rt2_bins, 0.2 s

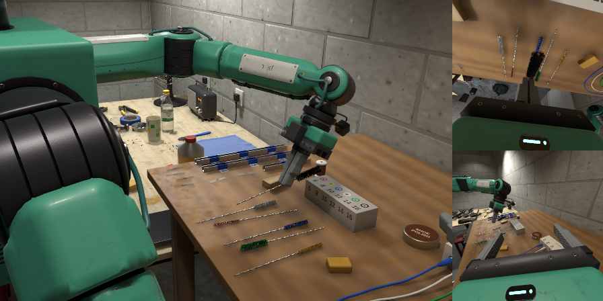R 555 -421 213, 56 83 -7, 83 -55 13, 110. L 548 -36 110, -46 6 -89, -13 -99 0, 2. Camera 18 -623 488, 51 78 -38, 84 -54 1

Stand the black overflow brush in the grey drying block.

0 128 128 128 128 128 128 0 138 119 148 122 84 128 255
